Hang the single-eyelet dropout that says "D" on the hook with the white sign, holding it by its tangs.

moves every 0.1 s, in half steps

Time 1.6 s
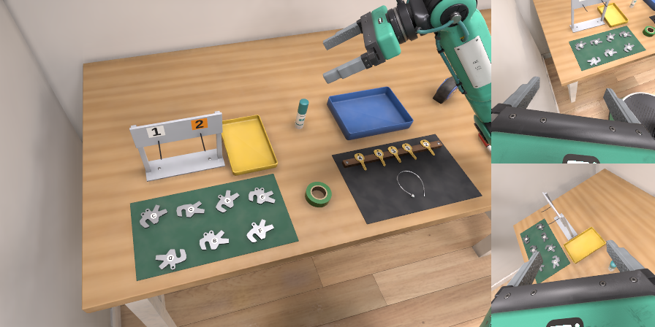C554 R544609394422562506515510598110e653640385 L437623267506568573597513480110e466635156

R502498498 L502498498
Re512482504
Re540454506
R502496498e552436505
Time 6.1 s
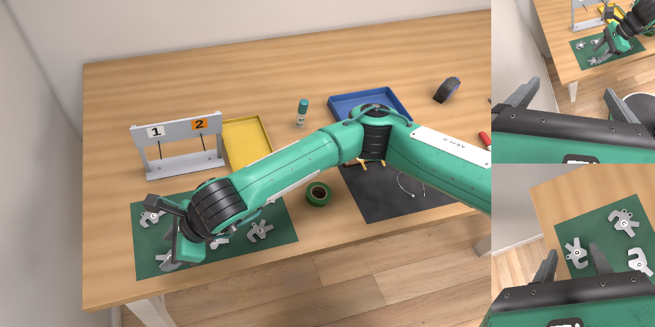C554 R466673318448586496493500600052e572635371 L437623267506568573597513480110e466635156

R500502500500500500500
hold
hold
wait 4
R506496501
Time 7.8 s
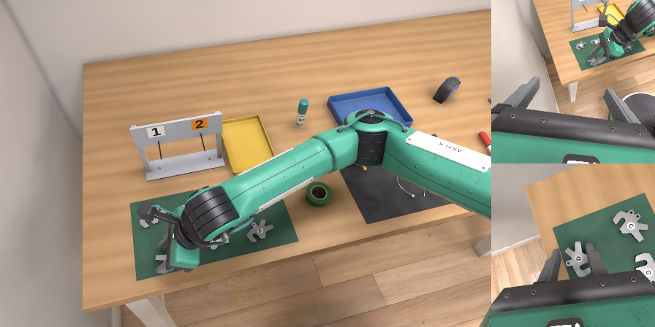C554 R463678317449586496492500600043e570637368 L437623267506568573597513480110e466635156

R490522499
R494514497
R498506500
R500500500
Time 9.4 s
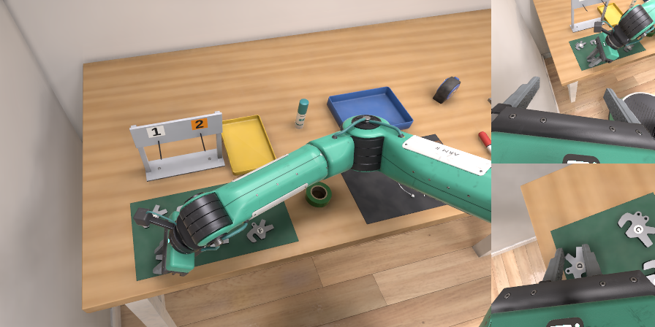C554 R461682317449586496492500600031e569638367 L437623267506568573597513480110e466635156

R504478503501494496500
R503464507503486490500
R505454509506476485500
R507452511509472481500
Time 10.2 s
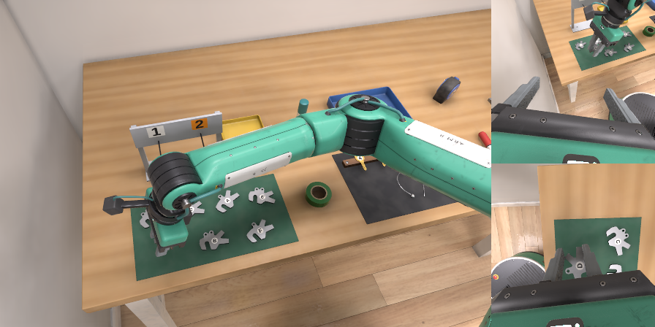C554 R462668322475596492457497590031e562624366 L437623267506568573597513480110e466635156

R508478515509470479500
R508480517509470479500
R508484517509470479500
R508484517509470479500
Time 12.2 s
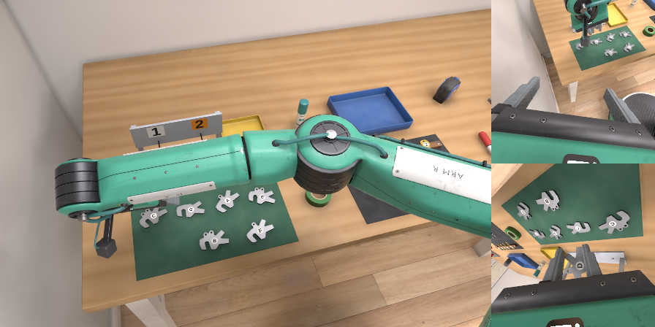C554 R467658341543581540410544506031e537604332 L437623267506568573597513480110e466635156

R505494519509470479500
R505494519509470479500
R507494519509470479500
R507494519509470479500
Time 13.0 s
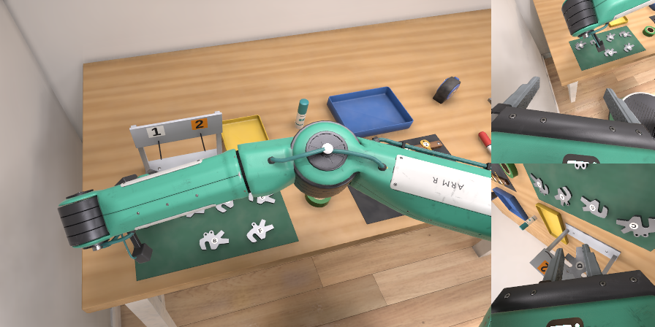C554 R468656350541559569434572477031e535604329 L437623267506568573597513480110e466635156

R505494521509470479500
R505494521509470479500
R505494521509470479500
R505494521509470479500
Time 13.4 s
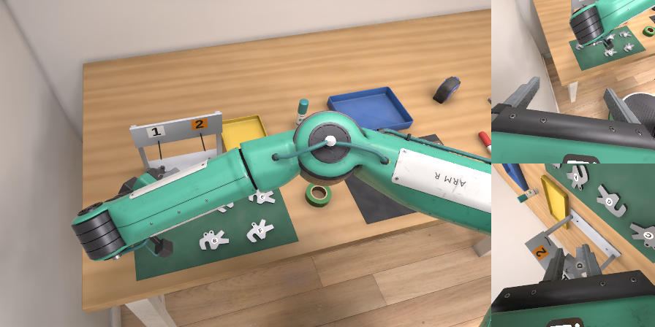C554 R468655354532548581453583470031e537601332 L437623267506568573597513480110e466635156

R505496519509472481500
R504496515506478485500
R505496509504486488500
R503496505503492494500
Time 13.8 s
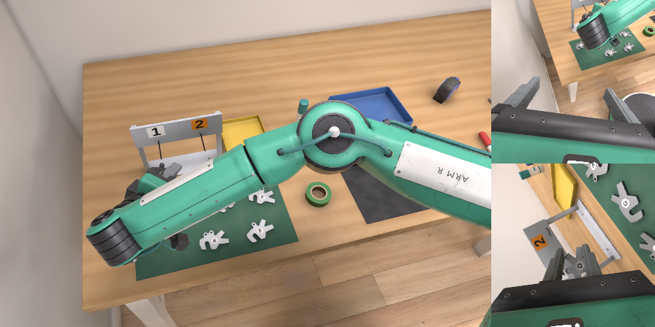C554 R468655357525541588467589468031e538599335 L437623267506568573597513480110e466635156

hold
hold
R501500506
R500502512502500502500
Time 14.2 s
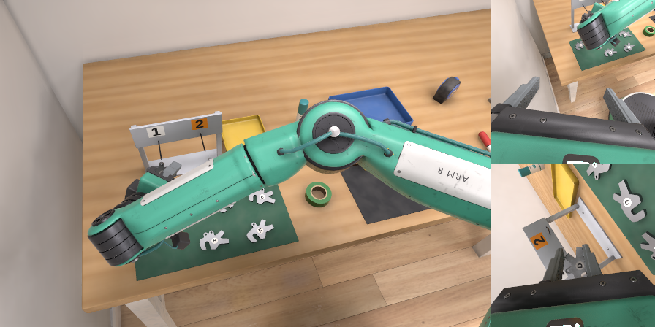C554 R468655358525541588467589468031e538599336 L437623267506568573597513480110e466635156

R500504516
R499504518502500500500
R500504514502500500500
R501502506
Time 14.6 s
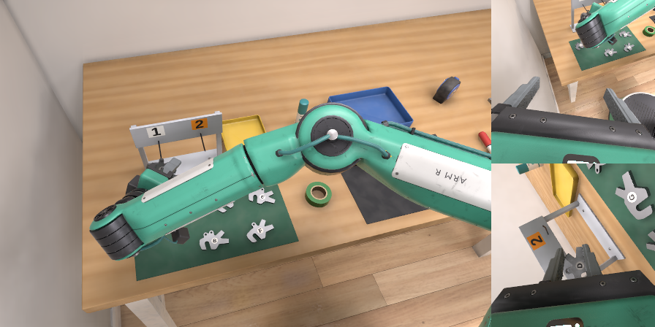C554 R467657361524540589467589469031e538600336 L437623267506568573597513480110e466635156

R502498502
hold
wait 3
R502500502
R501500506
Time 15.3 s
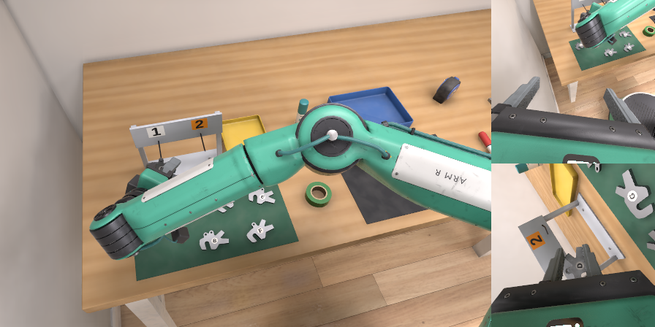C554 R467657362524540589467589469031e538600335 L437623267506568573597513480110e466635156

R503500507
R503500508
R501500508
R501500508502500502500
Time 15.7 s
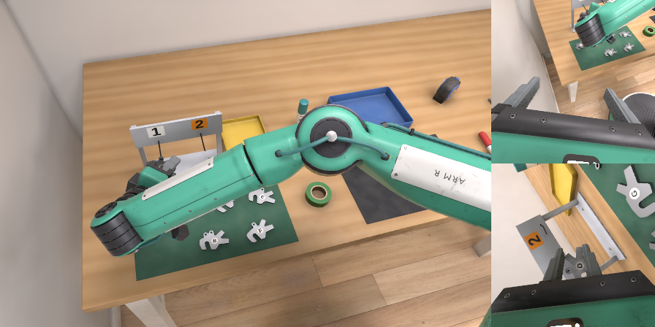C554 R467657363524540589466589469031e538601336 L437623267506568573597513480110e466635156

R501500508504500503500
R501500510506500501500
R501500510508498501500
R501500510512498504500
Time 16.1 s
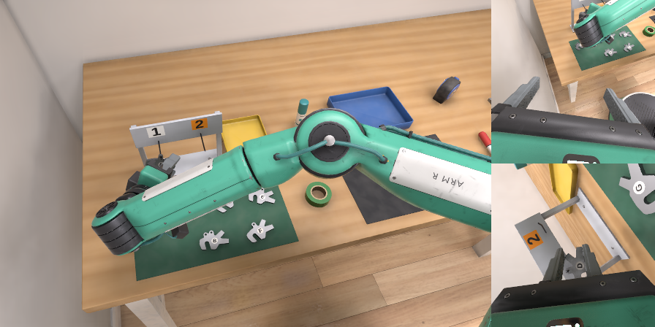C554 R466658365524536590466590473031e538602335 L437623267506568573597513480110e466635156

R501500510513500506500
R500500512512500504500
R500498514510500503500
R500498516
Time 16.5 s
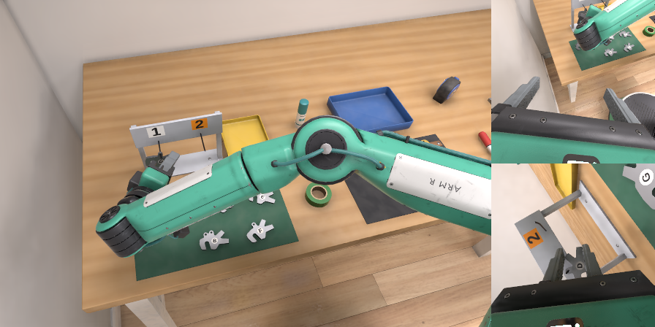C554 R465658368522529593463591481031e537604334 L437623267506568573597513480110e466635156

R500498516504500501500
R500498512502500500500
R501498508
hold
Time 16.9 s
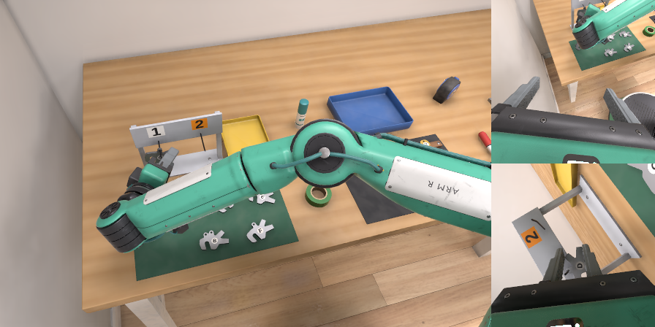C554 R464658370522527593463591482031e537605333 L437623267506568573597513480110e466635156

hold
hold
R504496501500500500521
hold
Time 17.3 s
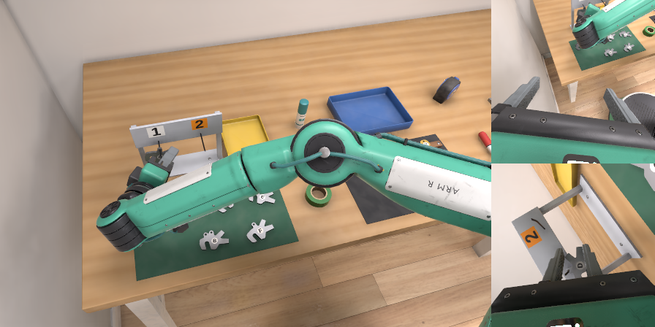C554 R464658371522527594463591482043e537605333 L437623267506568573597513480110e466635156

hold
hold
R505498497
R505498493
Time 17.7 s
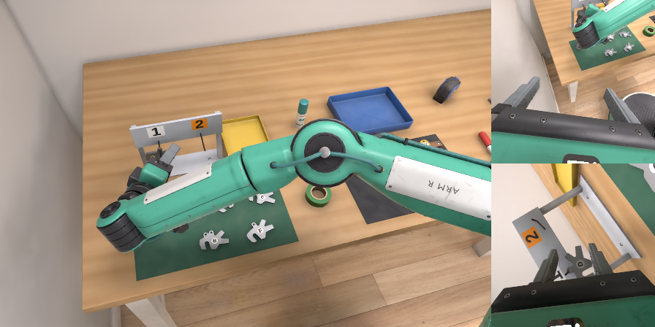C554 R465658370522527594463591482052e537605333 L437623267506568573597513480110e466635156

R506496483
R508494469
R509488453
R506480442
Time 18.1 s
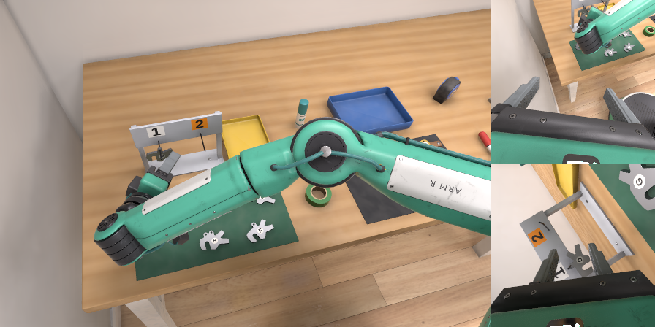C554 R465656362522527594463591482052e537603332 L437623267506568573597513480110e466635156

R501474434
R498468431
R494466441
R496472457
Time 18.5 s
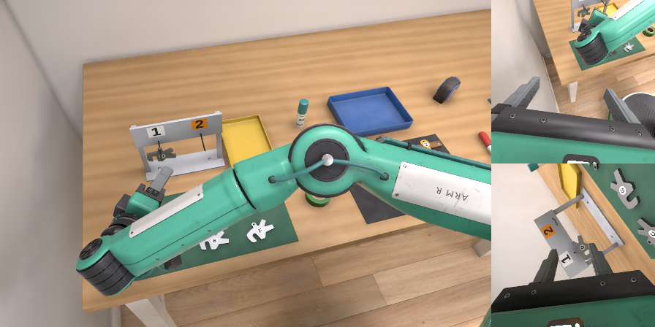C554 R464650349522528594463591482052e534600326 L437623267506568573597513480110e466635156

R499484478
R501492492
hold
R504498501
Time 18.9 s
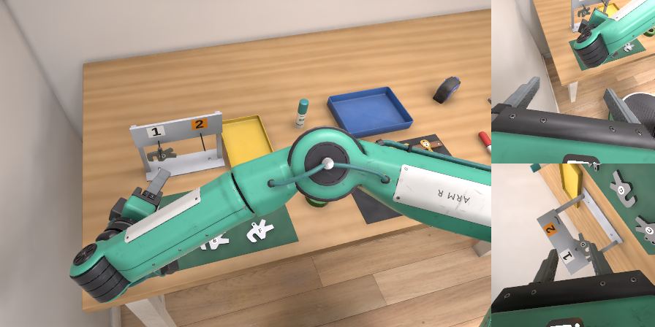C554 R464649347522528593463591482052e534599324 L437623267506568573597513480110e466635156

hold
hold
hold
hold
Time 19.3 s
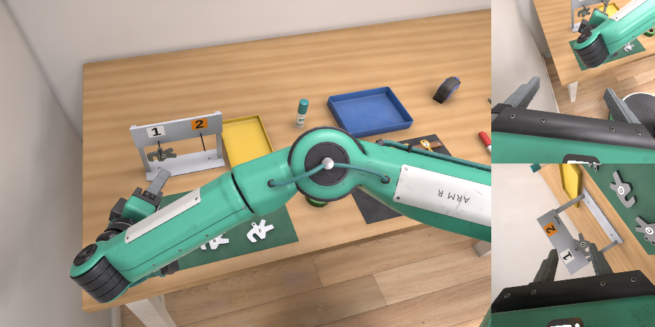C554 R464649347522527594463591482052e534599324 L437623267506568573597513480110e466635156

hold
hold
hold
hold
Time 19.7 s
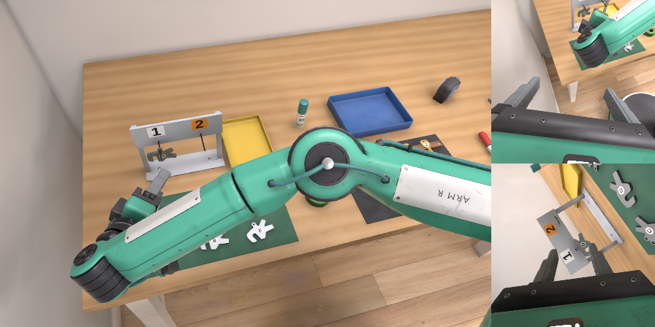C554 R464649347522527594463591482052e534599324 L437623267506568573597513480110e466635156

hold
hold
hold
hold
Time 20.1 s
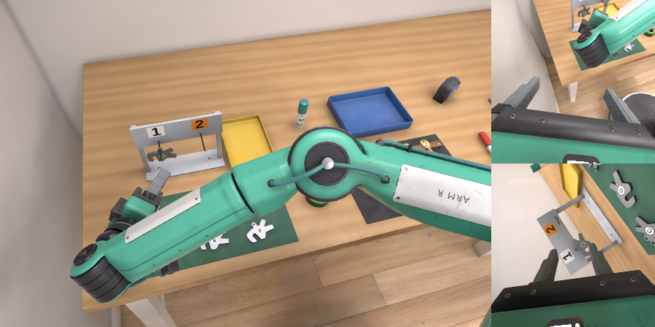C554 R464649347522527593463591482052e534599324 L437623267506568573597513480110e466635156

hold
hold
hold
hold
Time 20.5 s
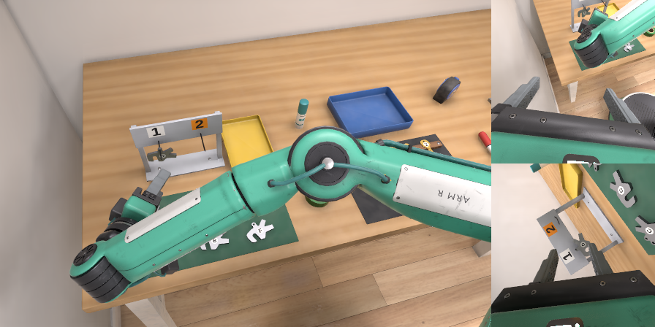C554 R464649347522527593463591482052e534599324 L437623267506568573597513480110e466635156

done
